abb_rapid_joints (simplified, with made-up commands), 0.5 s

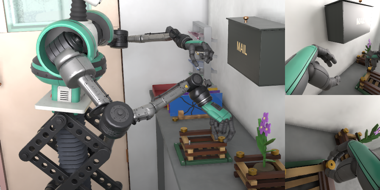R joints 44 29 -46 98 11 -90 67, 565 -165 88, 0 0 -100, 89 -45 0, 20, tips 16 29 125, 24 64 126, 6 65 126, -10 41 57, -22 40 52. L joints 39 72 -34 112 115 -31 -5, 519 171 291, 11 -70 -71, -85 30 -43, 32, tips 15 -23 124, 24 -71 125, 6 -70 125, -10 -40 66, -21 -39 59. Torso joints 248. Base. Camera 402 -1432 641, -8 95 -29, 100 8 -4
T_ROB_R: MoveAbsJ [43.5,29.1,-45.6,97.8,11.0,-90.0,67.5], v10, fine, tool0;
T_ROB_R: g_MoveTo 20.4;
T_ROB_R: Set_thumb [15.8,29.3,124.9];
T_ROB_R: Set_index [23.9,64.2,125.5];
T_ROB_R: Set_middle [6.1,65.1,126.0];
T_ROB_R: Set_ring [-9.9,41.3,57.3];
T_ROB_R: Set_little [-21.8,40.5,52.2];
T_ROB_L: MoveAbsJ [39.5,71.8,-33.8,112.1,114.8,-30.5,-4.8], v10, fine, tool0;
T_ROB_L: g_MoveTo 32.1;
T_ROB_L: Set_thumb [14.7,-23.3,124.2];
T_ROB_L: Set_index [23.9,-70.5,125.3];
T_ROB_L: Set_middle [6.0,-70.3,124.9];
T_ROB_L: Set_ring [-9.8,-39.9,65.9];
T_ROB_L: Set_little [-21.1,-38.8,59.4];
Set_torso [248.4];
Set_base [0.0,0.0,0.0];

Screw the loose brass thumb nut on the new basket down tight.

T_ROB_R: MoveAbsJ [45.0,42.3,-45.0,96.2,47.9,-61.2,11.3], v150, fine, tool0;
T_ROB_R: g_MoveTo 29.0;
T_ROB_R: Set_thumb [15.4,24.8,124.4];
T_ROB_R: Set_index [23.8,69.2,125.6];
T_ROB_R: Set_middle [6.0,68.6,125.8];
T_ROB_R: Set_ring [-10.0,41.4,57.4];
T_ROB_R: Set_little [-21.4,40.0,53.2];
T_ROB_L: MoveAbsJ [39.5,71.7,-33.9,112.1,114.7,-30.5,-4.8], v10, fine, tool0;
T_ROB_L: Set_thumb [14.5,-23.1,124.3];
T_ROB_L: Set_index [23.8,-70.1,124.9];
T_ROB_L: Set_middle [6.0,-69.9,124.9];
T_ROB_L: Set_ring [-9.8,-39.8,65.9];
T_ROB_L: Set_little [-20.5,-38.9,58.7];
Set_base [-0.1,-0.1,0.0];
